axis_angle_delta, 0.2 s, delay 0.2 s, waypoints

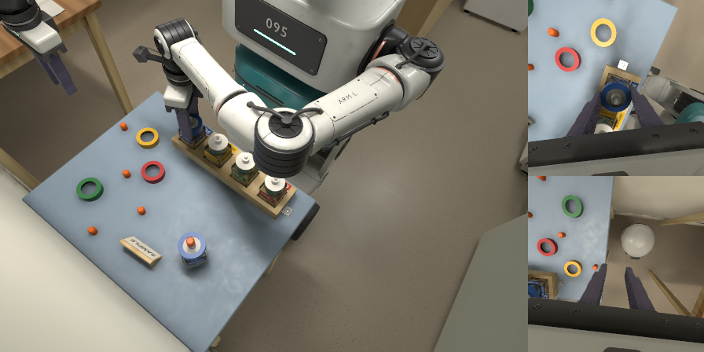R 419 -384 179, 0 0 -100, -1 -100 0, 36. L 277 -135 100, 0 0 -100, -88 -48 0, 56. Base. Camera 608 272 800, -42 -22 -88, -60 79 9

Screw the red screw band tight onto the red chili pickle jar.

right position: 0.0 0.6 -0.3; rotation: -0.14 0.98 -0.14 0.3
left position: 0.0 0.1 0.7; rotation: 0.05 -0.09 -0.99 0.3; gripper: 6.8
base: 0.0 0.0 0.0
